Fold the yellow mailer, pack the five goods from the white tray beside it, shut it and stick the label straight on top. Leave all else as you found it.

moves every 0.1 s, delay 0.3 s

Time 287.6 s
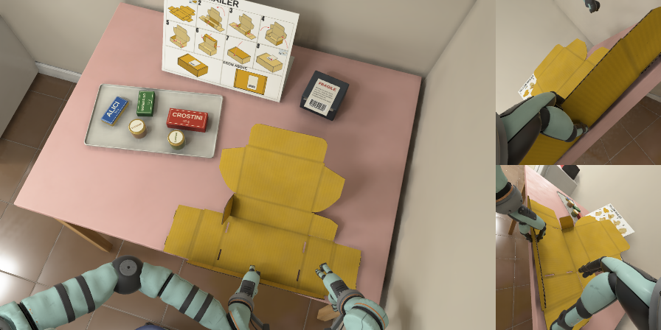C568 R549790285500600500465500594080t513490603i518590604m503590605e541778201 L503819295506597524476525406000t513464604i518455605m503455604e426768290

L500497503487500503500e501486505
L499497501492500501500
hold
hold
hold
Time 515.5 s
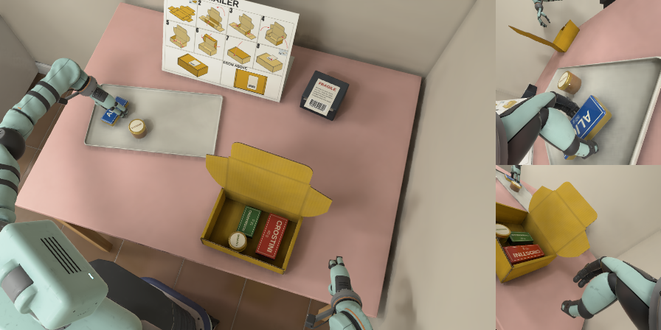C568 R551778290501599516510484598035t513516604i517563605m503563605e519783212 L389819429506599512409500542048t512490605i517428605m503432606e342760370

Lt500492499i500503499m501504498
Lt501480497i500506498m501507498
Lt502473495i500510497m500509498
Lt502476496
Lt502477495i500513498m500510498
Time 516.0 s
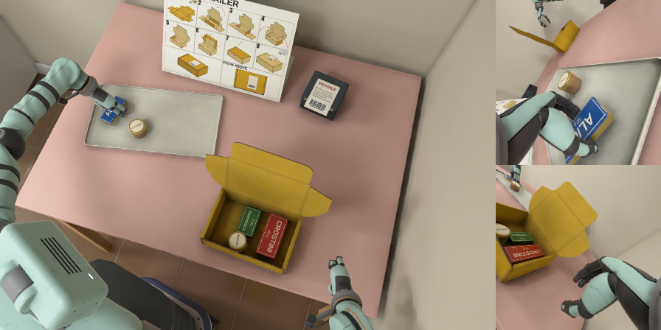C568 R551778290501599516510484598035t513516604i517563605m503563605e519783212 L389819429506599512409500542042t512491605i517436606m503435605e342760370

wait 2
L499485499
L500470499
L501461497
L504460492
L513469479
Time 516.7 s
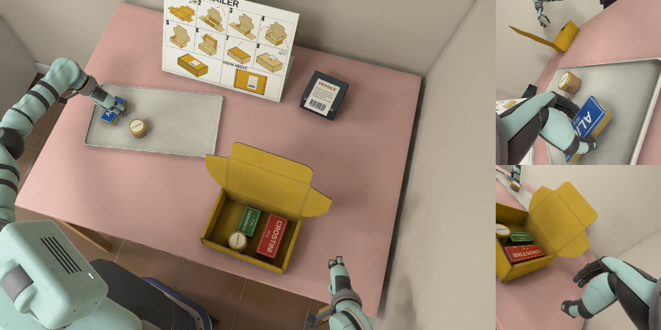C568 R551778291501599516510484598035t513516604i517563605m503563605e519783212 L389817430506599513409500542040t513488604i518435605m503435605e341759370

L522480466e480488494
L528488459e482490494
L530493456499499499500e487494495
L530496455e492497497
L530495456
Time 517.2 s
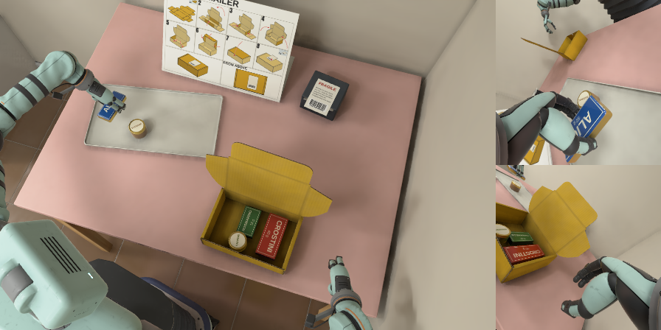C568 R550778290501599516510484598035t513516604i517563605m503563605e519783212 L395801421505599513409499542040t513488604i518435605m503435605e331751369

L530496455
L530496455
L530496456500499500500
L531495456
L531495455
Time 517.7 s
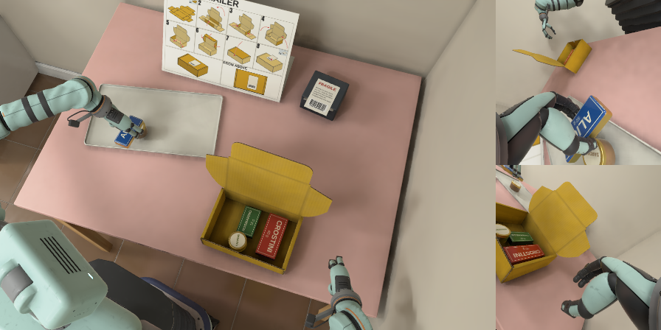C568 R551778290501599516510484598035t513516604i517563605m503563605e519783212 L411798398505599513409500541040t513488604i518435605m503435605e326748367

L530495456499500499500
L529495456499499499500
L529495456
L530495457t500478495
L532496458
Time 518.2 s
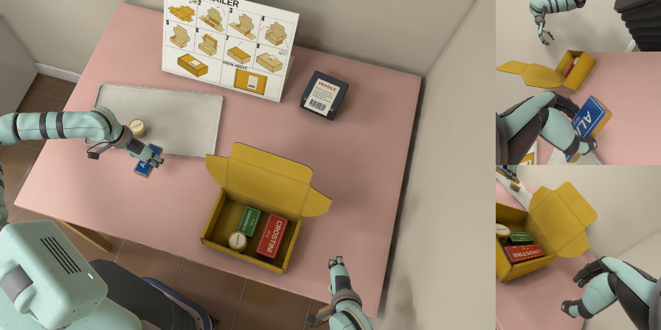C568 R551778290501599516510484598035t513516604i517563605m503563605e519783212 L428797374505599513408499540040t513488604i518435605m503435605e333748370

L536497461500499499500
L540497466
L544498472
L546499477500499500500
L547499481
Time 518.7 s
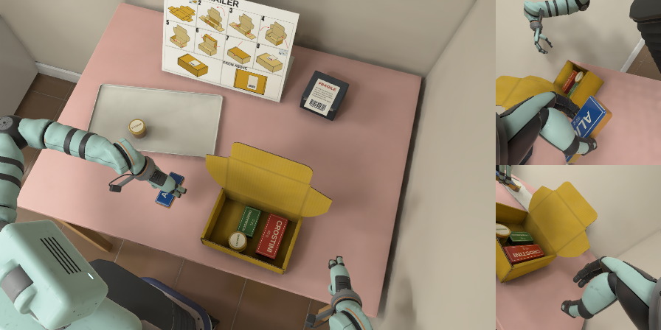C568 R551778290501599516510484598035t513516604i517563605m503563605e519783212 L446796351505599513408500539040t513488604i518435605m503435605e353750374

L548499483
L549500484500499499500
L549500484
L549500484
L549500484500499498500
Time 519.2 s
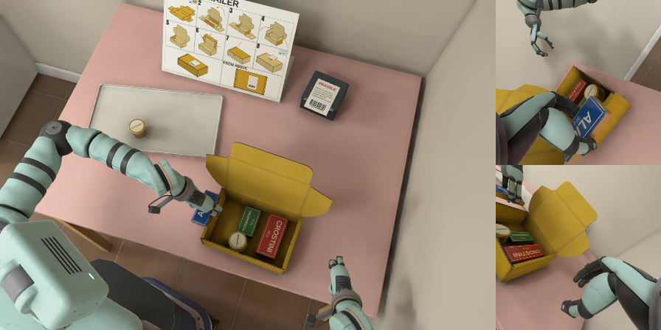C568 R551778290501599516510484598035t513516604i517563605m503563605e519783212 L472796338504599513407499537040t513488604i518435605m503435605e382752371

L549500484
L548499485
L542499487501499499500
L533499490
L518499495
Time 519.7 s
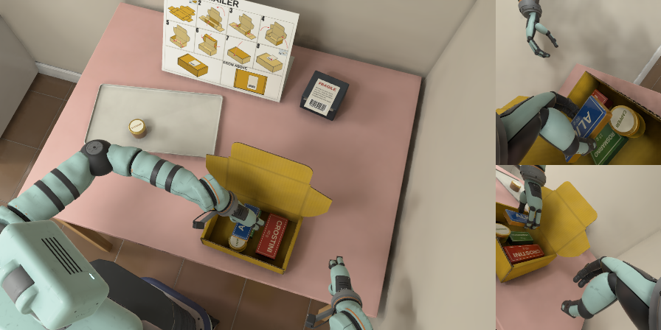C568 R551778290501599516510484598035t513516604i517563605m503563605e519783212 L500797329504599513407499536040t513488604i518435605m503435605e408752356

L505499499
hold
hold
hold
hold
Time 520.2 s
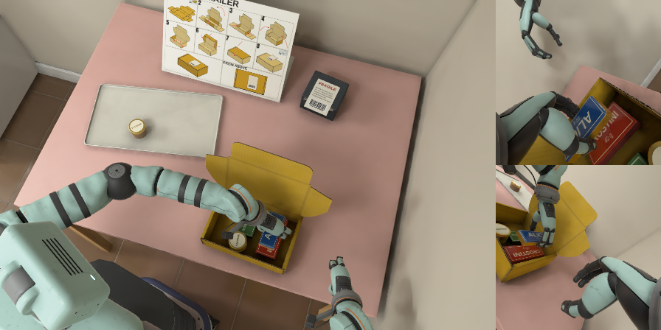C568 R551778290501599516510484598035t513516604i517563605m503563605e519783212 L515798324504599513406499535040t513488604i518435605m503435605e420751343

L498497500
L497497500
hold
hold
hold
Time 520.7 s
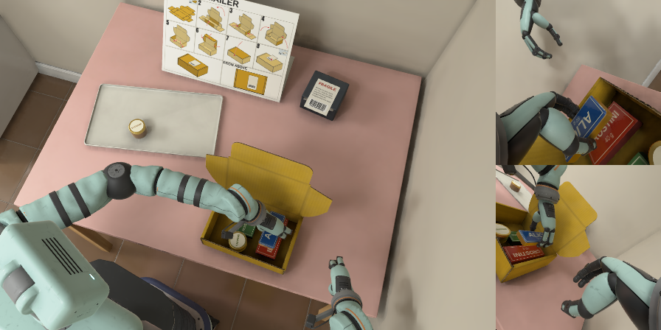C568 R551778290501599516510484598035t513516604i517563605m503563605e519783212 L515797324505599513406500535040t513488604i518435605m503435605e420751343

L498507499e501499498
L498516499e502500497
L498520500e502502496
L498520500e503503495
L498517500e503503495
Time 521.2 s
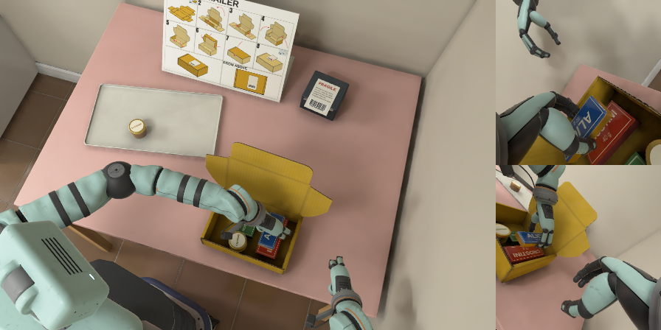C568 R551778290501599516510484598035t513516604i517563605m503563605e519783212 L515800324505599513406500535040t513488604i518435605m503435605e420751343

L498513499e503503496
L498506499
hold
hold
hold
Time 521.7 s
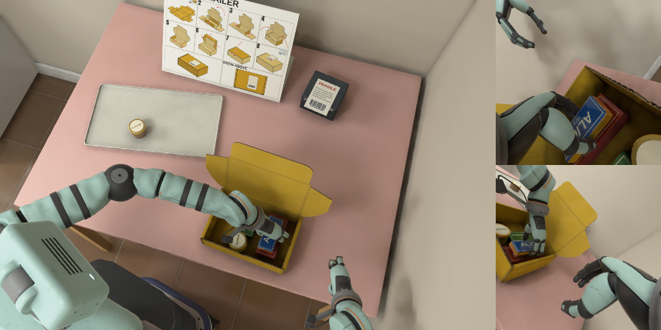C568 R551778290501599516510484598035t513516604i517563605m503563605e519783212 L515810324505599513406500535040t513488604i518435605m503435605e421752342

L499499499
L499501500
L498502500e502499497
L498503499e502496497
L498503499e502499497
L498502499e502503497
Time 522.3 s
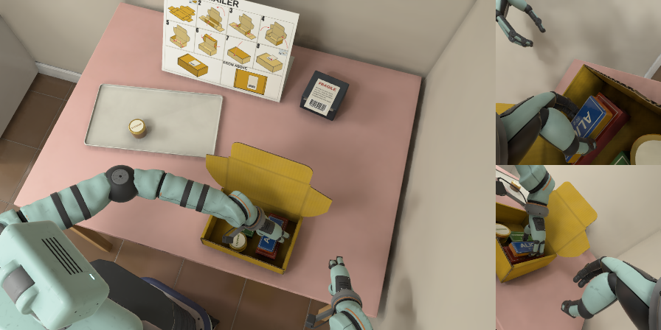C568 R551778290501599516510484598035t513516604i517563605m503563605e519783212 L515811325505599513406500535040t513488604i518435605m503435605e421753342

L498498500
Lt502477496m501511497
hold
hold
hold
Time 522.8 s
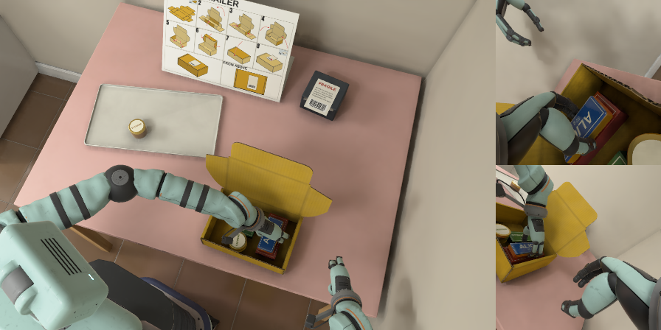C568 R551778290501599516510484598035t513516604i517563605m503563605e519783212 L515812325505599513406500535040t513488604i518435605m503435605e421752341

hold
Lt501487498i500507499m500506499
Lt500499500i500501500m500501500
Lt500501500i500499500m500499500
Lt500501500i500498500m500498500
Lt500501500i500497500m500498500
Lt500502500i500497500m500497500
Lt500504500i500495500m500496500
Lt500503500i500495500m500497500
Li500496500
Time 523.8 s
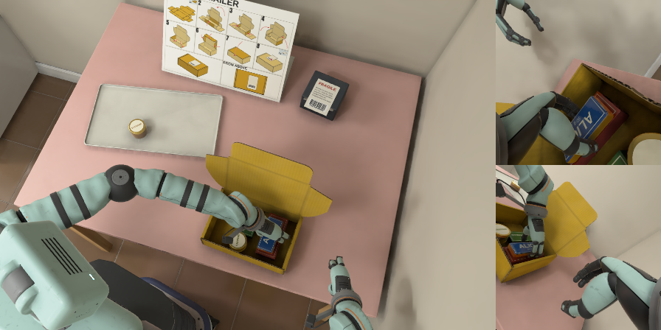C568 R551778290501599516510484598035t513516604i517563605m503563605e519783212 L515812325505599513406500535046t513491605i518433605m504433605e421752341

hold
Lt500499500i499500500
Li500501500
Lt500498500
L498492499i500501500m499500500
L498479499e501486502
L499469500e501480504
